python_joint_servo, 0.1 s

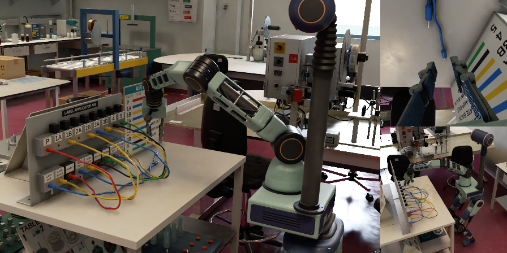R joints -25 51 -58 81 28 48 34, 650 -209 115, 21 -42 -88, 89 46 -1, 30. Torso joints 317. Base. Camera -333 1477 678, 42 -87 -26, -89 -44 3
arm.servo_j([-0.435, 0.888, -1.020, 1.420, 0.481, 0.833, 0.589])
arm.gripper.move(0.030)
torso.move(0.317)
base.move(0.000, 0.000, 0.000)

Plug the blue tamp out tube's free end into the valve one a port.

arm.servo_j([-0.376, 0.975, -0.996, 1.375, 0.517, 0.809, 0.657])
